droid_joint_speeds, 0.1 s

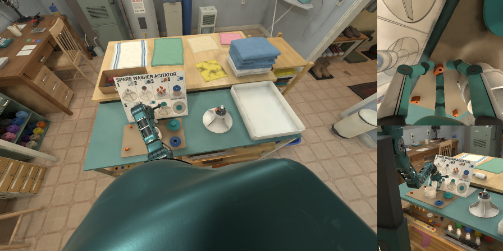R joints 2 28 74 -14 -65 -158, 600 -43 29, 0 0 -100, -93 38 0, 30, tips 0 -23 153, 20 12 153, -20 12 152. Torso joints 748. Camera 88 -34 767, 43 -26 -86, -51 -86 0

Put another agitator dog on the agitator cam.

[0.00, 0.00, 0.00, 0.00, 0.00, 0.00, 0.84, 0.000, 0.059, 0.000, -0.046, -0.031, 0.002, 0.034, -0.019, 0.002, 0.000]
